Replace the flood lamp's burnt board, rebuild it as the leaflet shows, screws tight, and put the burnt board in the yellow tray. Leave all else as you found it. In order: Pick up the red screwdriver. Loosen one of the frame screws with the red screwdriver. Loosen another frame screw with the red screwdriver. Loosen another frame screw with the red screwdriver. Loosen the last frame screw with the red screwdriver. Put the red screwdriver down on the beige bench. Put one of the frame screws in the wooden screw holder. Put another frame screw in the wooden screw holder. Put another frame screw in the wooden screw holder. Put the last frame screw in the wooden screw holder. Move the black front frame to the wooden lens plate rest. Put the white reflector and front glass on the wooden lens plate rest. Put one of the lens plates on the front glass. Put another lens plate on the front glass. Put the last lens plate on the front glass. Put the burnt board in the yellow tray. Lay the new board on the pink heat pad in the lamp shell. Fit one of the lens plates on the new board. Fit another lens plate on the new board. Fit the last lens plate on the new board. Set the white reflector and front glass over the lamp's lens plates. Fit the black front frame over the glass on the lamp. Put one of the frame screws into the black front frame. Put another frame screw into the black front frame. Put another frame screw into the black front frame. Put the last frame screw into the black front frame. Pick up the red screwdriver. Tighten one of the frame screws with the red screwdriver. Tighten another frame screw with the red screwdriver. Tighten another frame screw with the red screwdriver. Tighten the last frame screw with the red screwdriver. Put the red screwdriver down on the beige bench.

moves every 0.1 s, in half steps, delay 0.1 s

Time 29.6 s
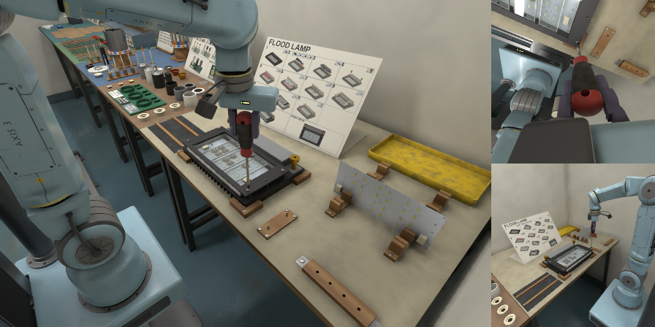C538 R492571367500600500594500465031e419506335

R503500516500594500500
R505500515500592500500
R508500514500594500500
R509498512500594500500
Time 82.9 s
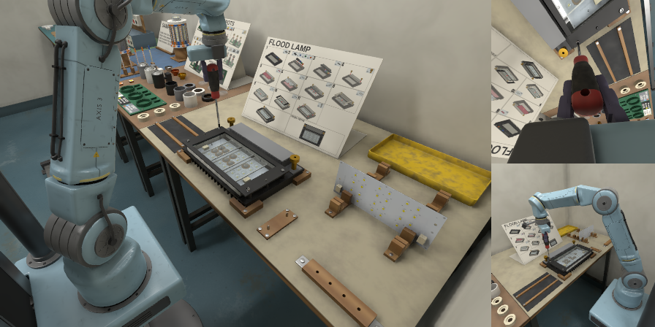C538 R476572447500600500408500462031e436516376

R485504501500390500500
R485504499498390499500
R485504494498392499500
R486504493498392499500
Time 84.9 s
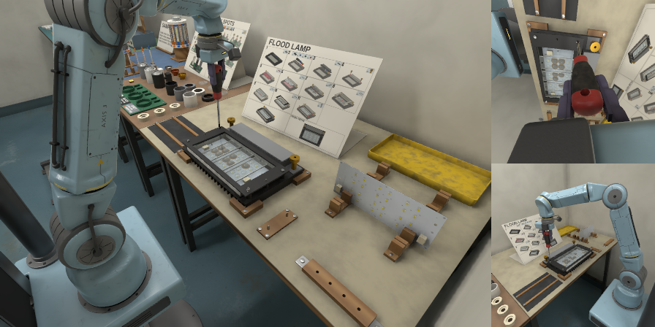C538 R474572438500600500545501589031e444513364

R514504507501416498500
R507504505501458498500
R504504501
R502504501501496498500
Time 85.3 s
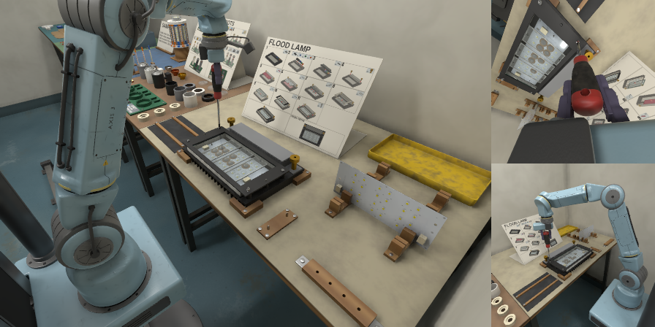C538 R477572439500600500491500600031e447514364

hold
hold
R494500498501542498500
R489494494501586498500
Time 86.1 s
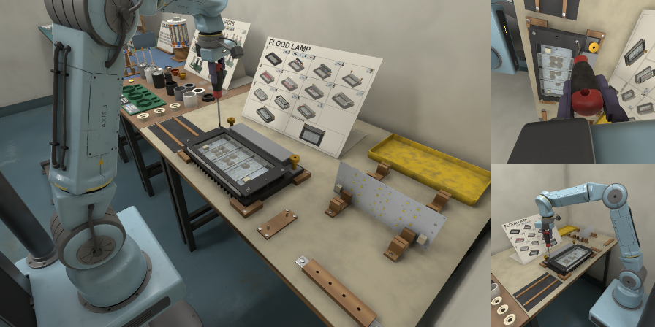C538 R474571438500600500555500583031e443513364

R483498505500598500500
R486498508500596500500
R488500510500596500500
R491500514500596500500
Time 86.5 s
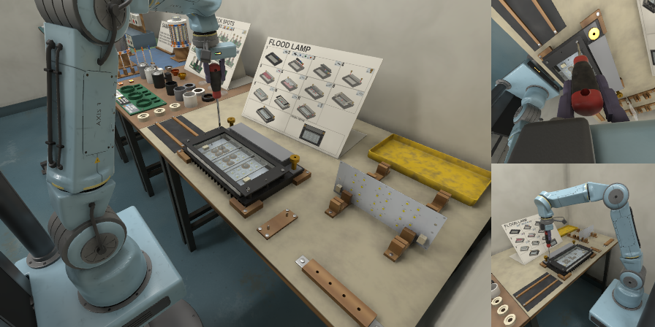C538 R471570439500600500597500524031e439512364

R493500514500596500500
R494500515500598500500
R498500516500598500500
R502500518501598498500e503506514
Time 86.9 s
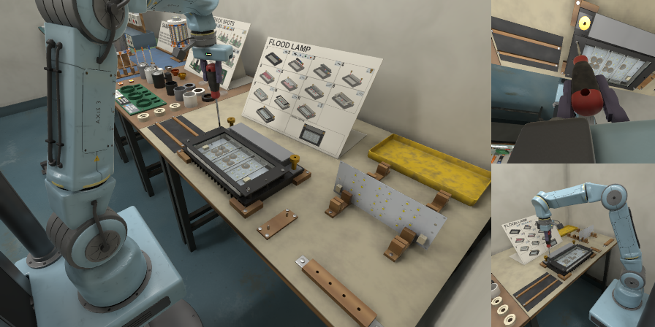C538 R469571442500600500588500452031e438513367

R505500517501602498500
R508500514500602500500
R510500512502602501500
R513500511502604501500
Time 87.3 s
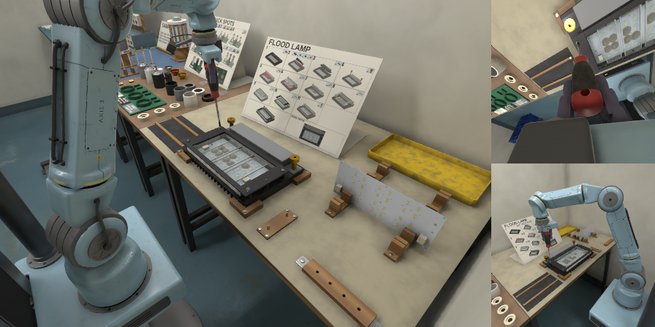C538 R470570445501600500530500404031e438514371

R514500509500602500500
R515500506500604500500
R516500502501606498500
R518498498503606499500
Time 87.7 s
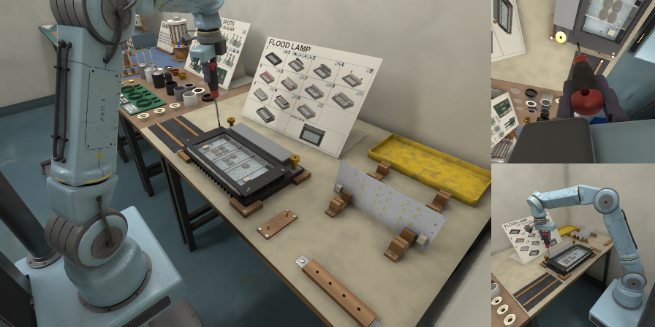C538 R473571447500600500452500412031e437516375

R517500495502604501500
R516504491500606500500
R512510490500602500500
R505510493500540500500
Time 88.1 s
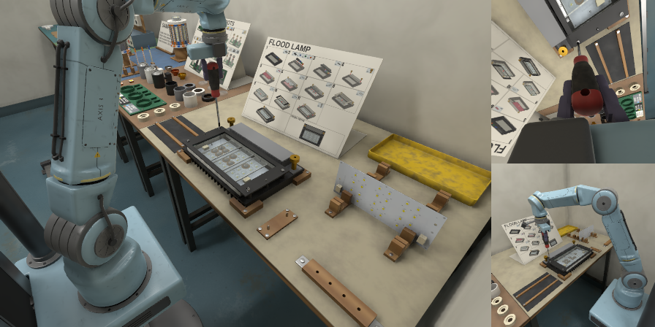C538 R477571447500600500403500474031e436516377

R495506502500456500500
R488506510498406499500
R486506510498392499500
R485506505500392500500
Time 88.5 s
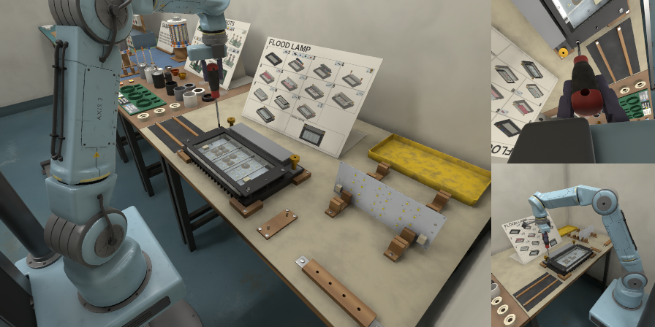C538 R476571447500600500408500462031e436516376

R485506501500390500500
R484504498498392499500
R485504494498392499500
R486504491498392499500
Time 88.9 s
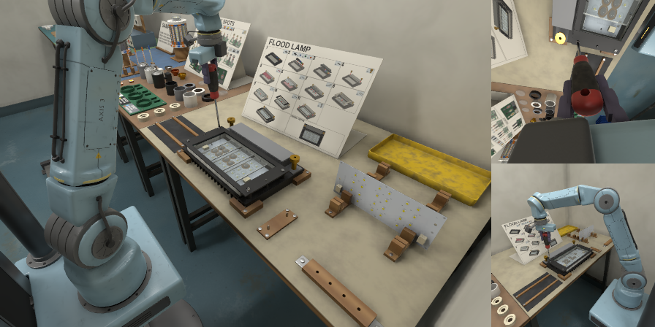C538 R472572447500600500465500407031e437515374

R489504490498394499500
R491504488499396497500
R495504485499398497500
R497504484501398498500
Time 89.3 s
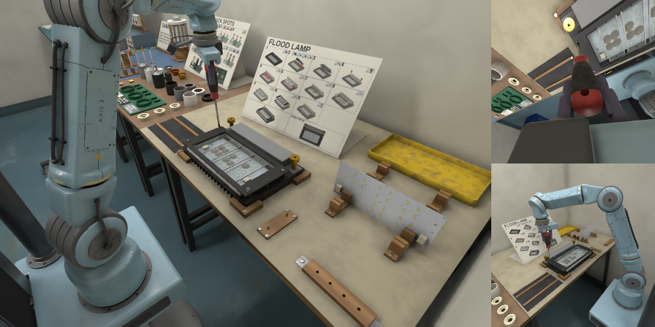C538 R469571445499600500542500409031e438514371

R502504484501398498500
R504504484499400497500
R506504485499398497500
R509504486501400498500
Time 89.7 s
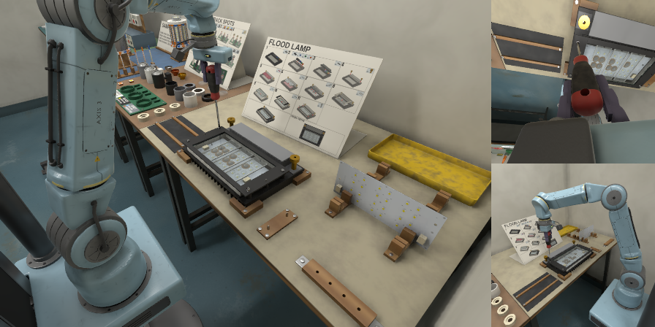C538 R469571441499600500593501463031e439513367

R511504487501400498500
R514504490501400498500
R515504493501400498500
R517504495501402498500
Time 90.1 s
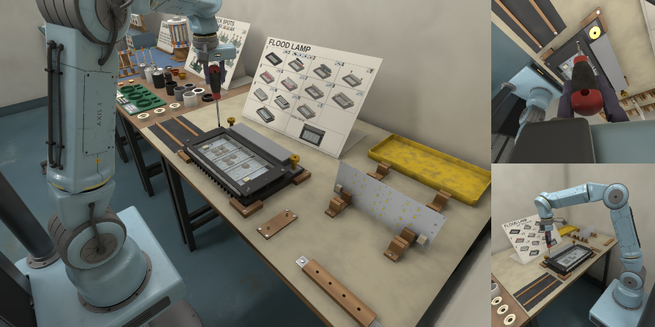C538 R471571438499600500593501536031e440512364

R518504498501402498500
R519504501501400498500
R518504504501398498500
R517504506501398498500e529508498
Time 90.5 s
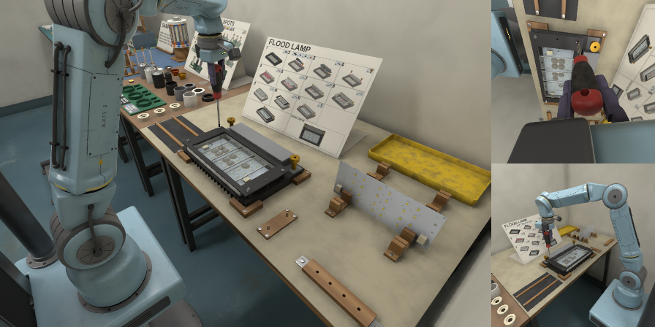C538 R474571438500600499545501589031e444513364

R514504507501416498500
R509506503502458501500
hold
hold
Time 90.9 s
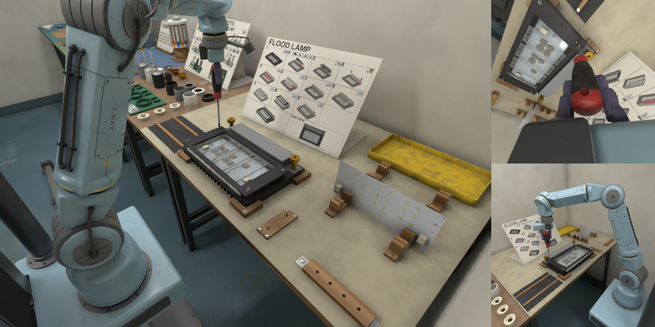C538 R477571439499600500491500600031e448515363

hold
R494500498501542498500
R487494495501584498500
R484492496501598498500
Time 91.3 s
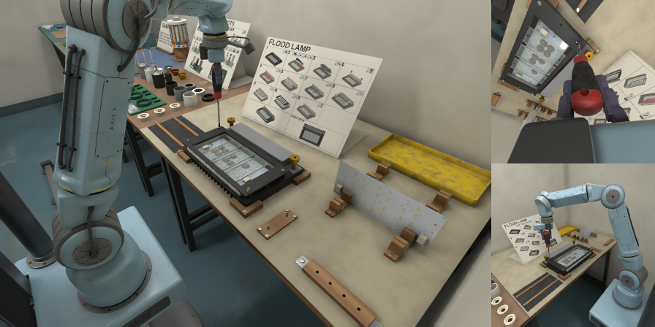C538 R477571439499600500502500600031e448514363

R484494498501598498500
R484498498501598498500
R484498503500598500500
R485498505500596500500
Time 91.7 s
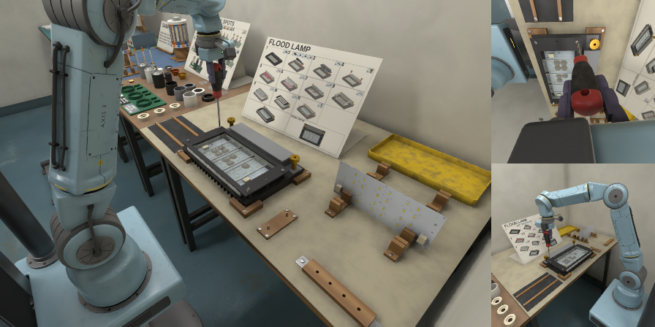C538 R473571438501600500570499571031e442513363

R486500508500596500500
R488500510500596500500
R491500514500596500500
R492500516500596500500
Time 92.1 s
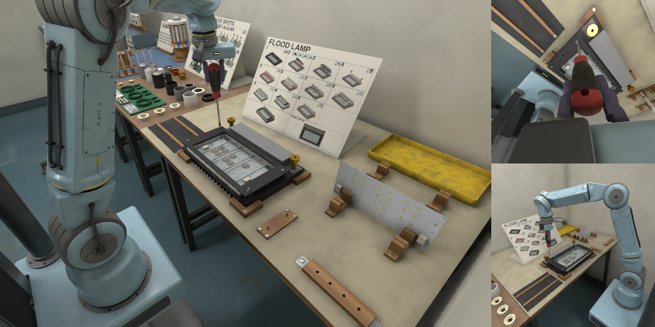C538 R470570439500600500600500506031e439512365

R494500515500596500500
R498500516500600500500
R501500515500600500500
R505500515500600500500
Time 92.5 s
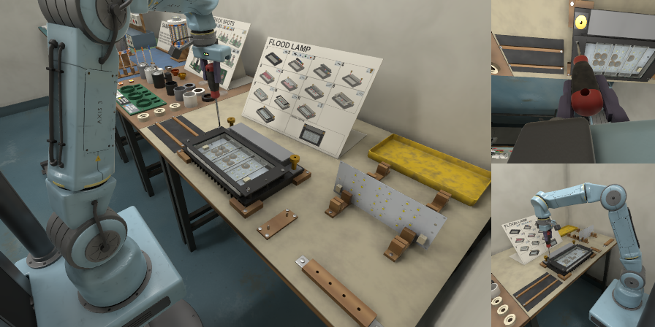C538 R469570443500600500577500436031e438513368

R507500515500600500500
R510500514500600500500
R513500511501604498500
R516500508501606498500
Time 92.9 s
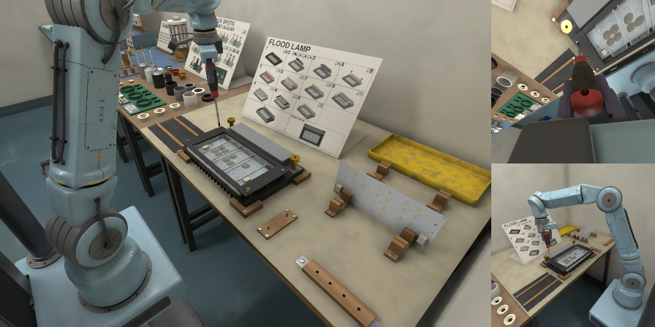C538 R470570446500600500511500401031e438515372

R518500504502606501500
R518500502502606501500
R516498497501604498500
R515500495501604498500
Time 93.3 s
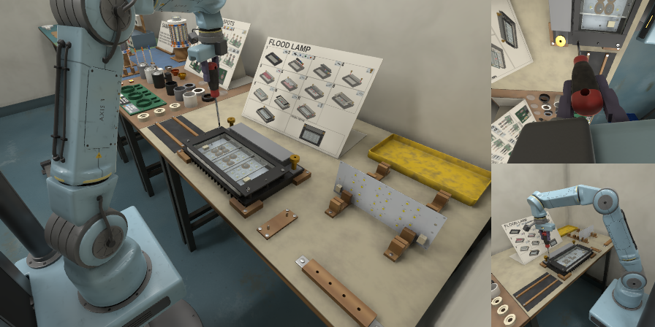C538 R474570447500600500435500424031e437516375

R514504490502606501500
R512510490502602501500
R504510495500540500500
R496506505500456500500
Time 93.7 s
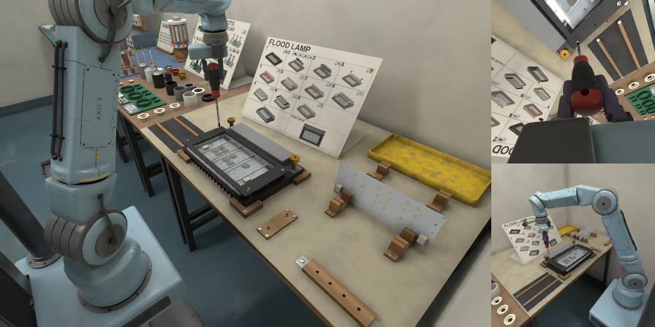C538 R477571446500600500400500493031e435516376

R490506511498408499500
R486506510498392499500
R485506505500392500500
R485506501500390500500
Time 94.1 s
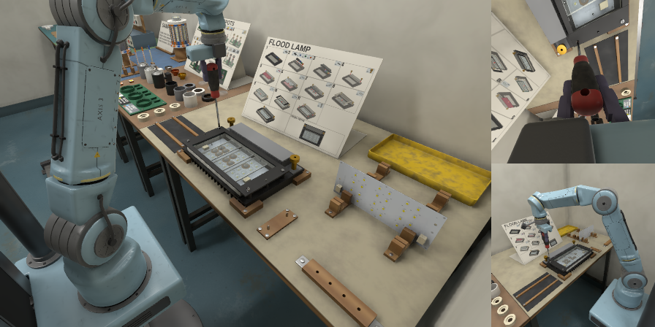C538 R475571447500600500417500444031e436516376

R484504498498392499500
R485504494498390499500
R486504493498392499500
R489504490498392499500
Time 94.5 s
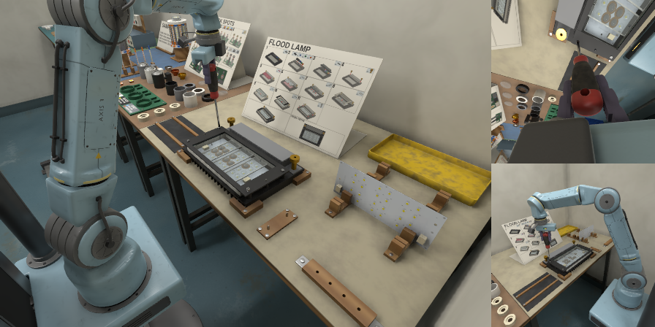C538 R471571447500600500483500401031e437515373

R490504486499394497500
R495504485501396498500
R497504484499398497500
R501504485499396497500
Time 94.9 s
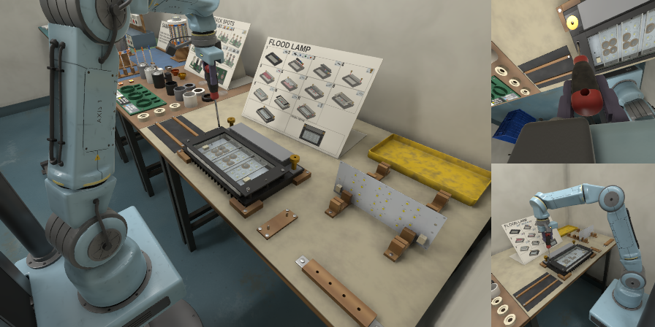C538 R469571444500600501558501418031e438514369

R504504484501398498500
R507504486501398498500
R509504486501402498500
R511504487501402498500e514498484
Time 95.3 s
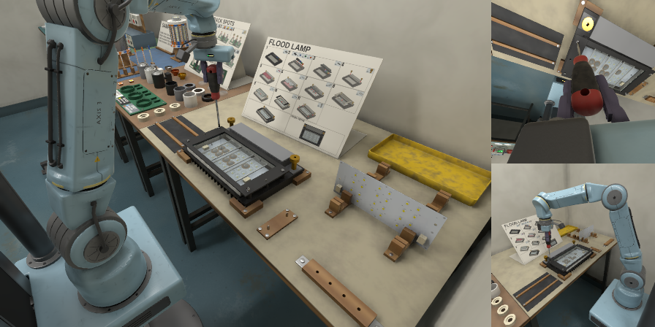C538 R469571440499600500598501481031e439513366

R512504490501400498500
R515504493501400498500
R517504495501402498500
R518504498501400498500
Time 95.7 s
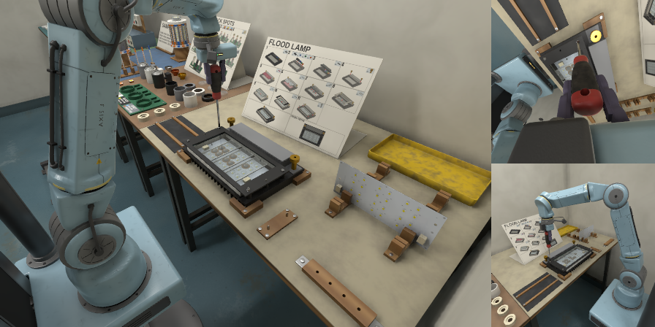C538 R472571438499600500585501552031e442513364

R519504501501400498500
R518504504501400498500
R517504506501398498500
R514506507501416498500
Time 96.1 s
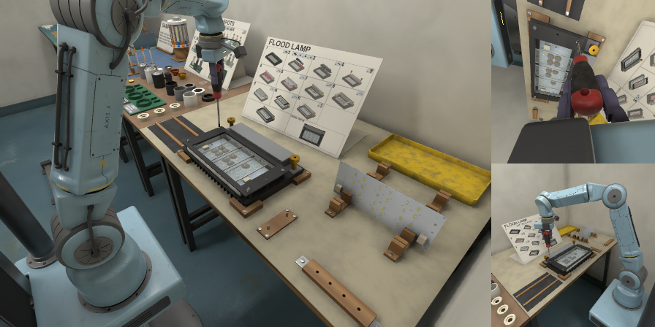C538 R475571438500600500527501596031e446514363

R509506505500458500500
hold
R502504501501496498500
hold
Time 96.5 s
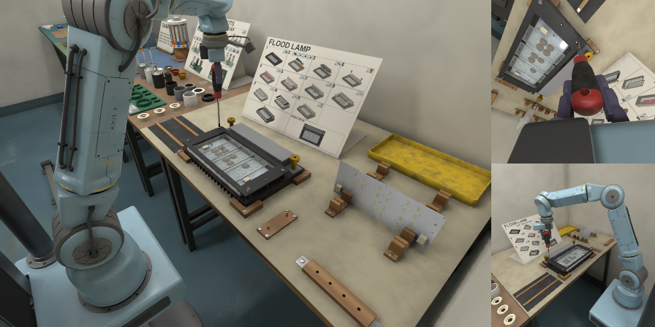C538 R477571439499600500490500600031e448515364

hold
R494500498501542498500
R488494493501586498500
R485492494501598496500
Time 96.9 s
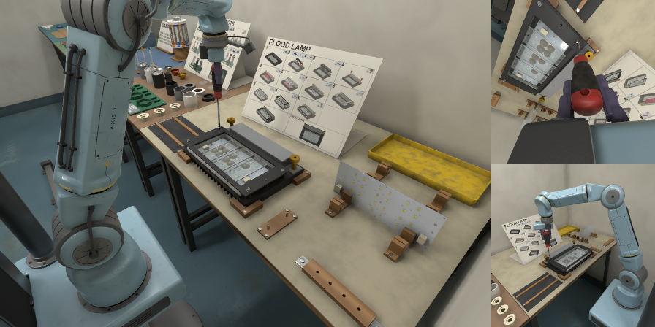C538 R477571439499600500502500600031e448514364

R484494496501596498500
R483498500500598500500
R484500503500598500500
R485498505500596500500
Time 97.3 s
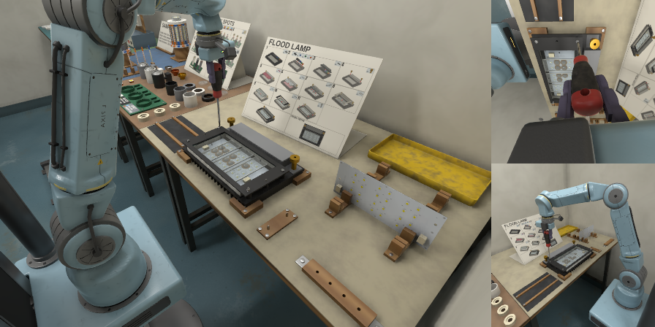C538 R473570438500600500570500572031e442513363

R486498508500596500500
R487500512500596500500
R491500514500596500500
R493500514500596500500
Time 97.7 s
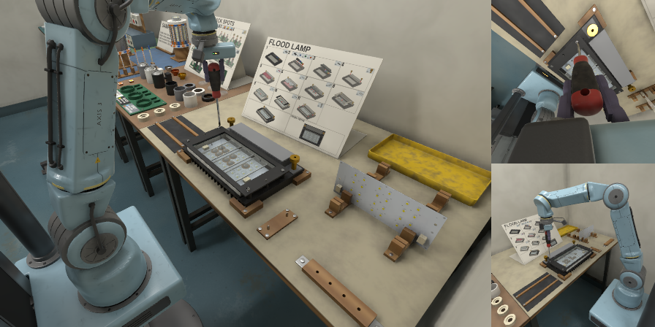C538 R470570440500600500600500505031e439512365

R494500515500596500500
R498500516501598498500
R503500516500600500500
R505500517500602500500
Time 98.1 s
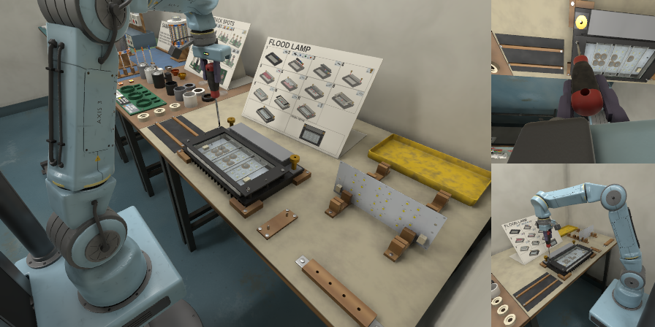C538 R469570443500600500578500437031e438513368

R507500515500600500500
R510500514500604500500
R513500511500604500500
R516500508501606498500
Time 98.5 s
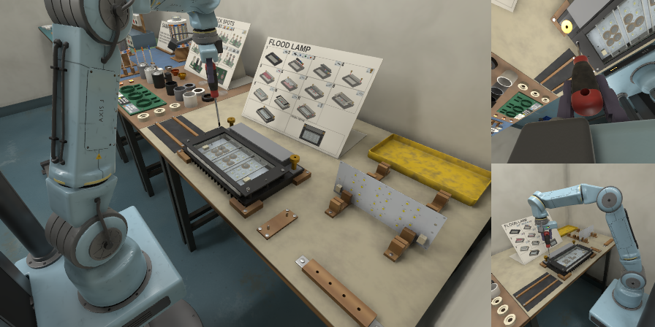C538 R470570446500600500511500401031e438515372

R516500504501606498500
R516500502502604501500
R518500498502606501500
R517500494501606498500
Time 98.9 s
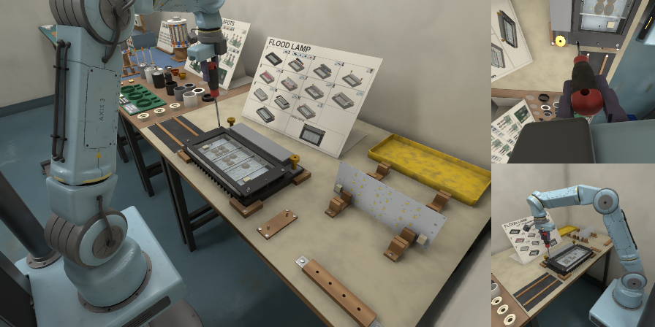C538 R474570447500600500436500423031e437516375

R514504492501604498500
R512510490502602501500
R506510496502544501500
R496506505500456500500
